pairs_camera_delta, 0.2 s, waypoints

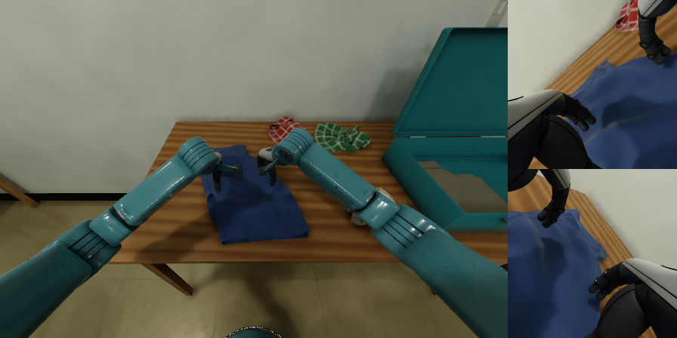R 44 18 627, 0 70 72, -38 -66 65, 72, tips 15 4 124, 21 91 126, 4 90 125. L -121 33 612, 0 70 72, 12 71 -69, 72, tips 15 -3 125, 21 -90 126, 4 -90 125. Base. Head 0 46. Camera 520, 0 -70 -72

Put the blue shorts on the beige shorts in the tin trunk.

R: position x=+1 y=+3 z=+3 rotation rx=+0.0 ry=+0.0 rz=+0.0 grip=-1 thumb thumb_x=+0 thumb_y=+0 thumb_z=+0 index index_x=+0 index_y=-1 index_z=+0 middle middle_x=+0 middle_y=-1 middle_z=+0 | L: position x=+0 y=+3 z=+3 rotation rx=+0.1 ry=+0.1 rz=+0.1 grip=-1 thumb thumb_x=+0 thumb_y=+0 thumb_z=+0 index index_x=+0 index_y=+1 index_z=+0 middle middle_x=+0 middle_y=+1 middle_z=+0 | base forward=+0 left=+0 turn_left=+0.0
